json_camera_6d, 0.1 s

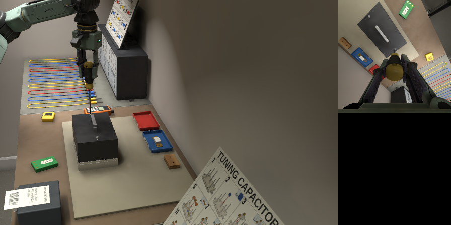R -281 -142 1253, -6 88 47, -94 -21 27, 31. Base. Camera 750, 7 -89 -45
{"arm": {"position": [-0.281, -0.142, 1.253], "rotation": [-0.330, 0.427, -0.842, -0.942, -0.205, 0.265], "gripper": 0.031}, "base": [0.000, 0.000, 0.000]}

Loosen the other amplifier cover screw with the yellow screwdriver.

{"arm": {"position": [-0.281, -0.140, 1.254], "rotation": [0.185, 0.478, -0.859, -0.980, 0.026, -0.196], "gripper": 0.022}, "base": [0.000, 0.000, 0.000]}
